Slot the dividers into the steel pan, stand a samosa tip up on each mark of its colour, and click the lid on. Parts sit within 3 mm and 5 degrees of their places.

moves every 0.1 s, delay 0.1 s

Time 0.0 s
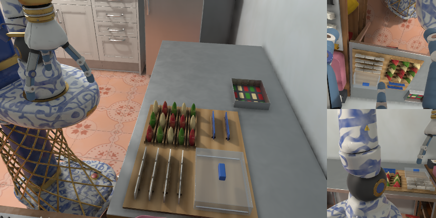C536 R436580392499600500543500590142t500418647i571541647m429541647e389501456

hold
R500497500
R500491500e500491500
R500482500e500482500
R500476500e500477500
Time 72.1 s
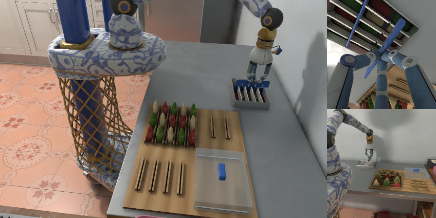C536 R597632479497600501490501400000t500491646i505504646m495504645e542534524

R500511500
hold
hold
hold
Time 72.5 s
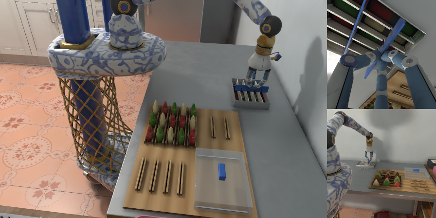C536 R598637480497600501489501401000t500491646i505504646m495504645e543537524

hold
R500503500501501503500
R501507500501502506500
R500509500
R500507500500500502500
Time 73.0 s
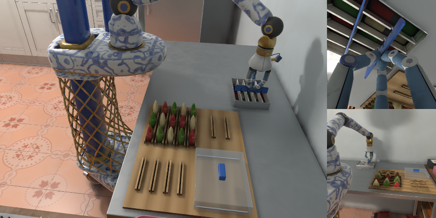C536 R598639480493600502487501401000t500491646i505504646m495504645e544540523

R501504500
hold
R501502500500501497500e500499504
R498502500500501495500
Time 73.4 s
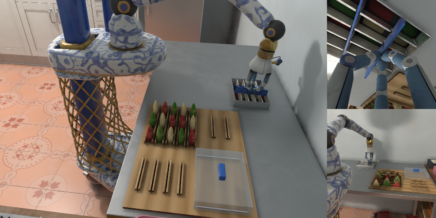C536 R599641480491600502487501401000t500491646i505504646m495504645e545542522

R498502500499500496500
R499502500
R499506500
R499509500
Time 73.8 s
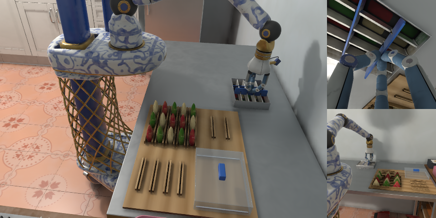C536 R598642480496600502487501401000t500491646i505504646m495504645e545541524

R500507500
hold
hold
hold
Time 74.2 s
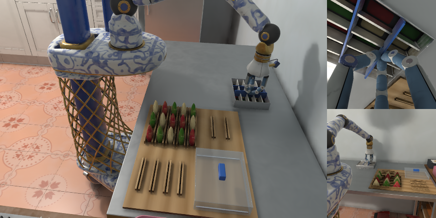C536 R598644480496600502487501401000t500491646i505504646m495504645e545542524

Rt500512494i486492491m514491491
R500499500t500499500i499500500m501500500
R500498500i501500500m499500500
Rt500499499i501500499m499501499
Rt500499499i501501499m499501499
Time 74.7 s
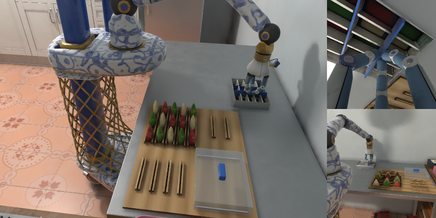C536 R598644480496600501487501401003t500488647i507505647m493505646e545542524

R500499500t500498499i502501499m498501499
Rt500498500m498501500
hold
R500498500i503501501m497501501
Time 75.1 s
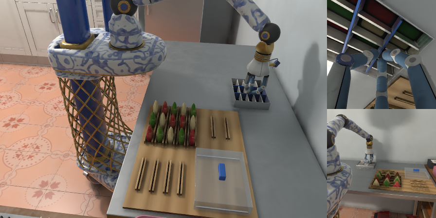C536 R598644480496600501487501401007t500486646i508506645m492506645e545542524

R500496500i503501501m497501501
R500490500i503501501m497501501
R498483499500499500500
R492474495500496500500i502501500m498501500
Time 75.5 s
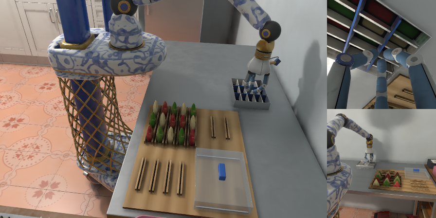C536 R598641480496600502487501401011t500486646i511507646m489507646e545541524

R484470491500492500500t500497500i504502500m496502500
R475479486501487500500t500496500i504502500m496502500
R468492481501483500500
R464499478500482500500
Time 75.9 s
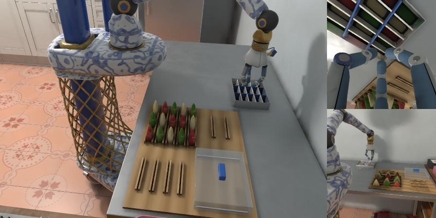C536 R590631476497600502501502400018t500483646i515508646m486509646e541531524

R463500478500481500500e490482491
R463500479500481500500
R464500478500481500500
R464500478500481500500
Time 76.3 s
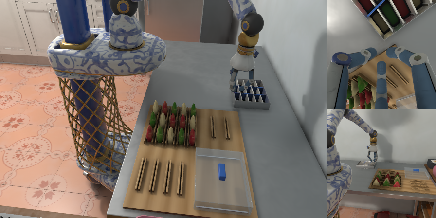C536 R575632467497600501528502404020t500482646i516509646m485509646e536522519

R464500479500481500500
R464500479500481501500
R463499478499481501500
R463500478500481500500
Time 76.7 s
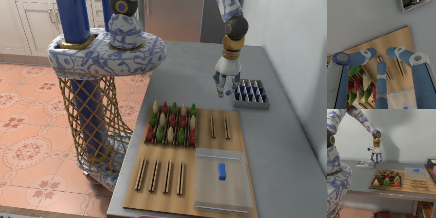C536 R559632458497600501554502416020t500482646i516509646m485509646e531515511

R463500479500482500500
R464500479500481500500
R464499479500481500500
R463499478500481500500
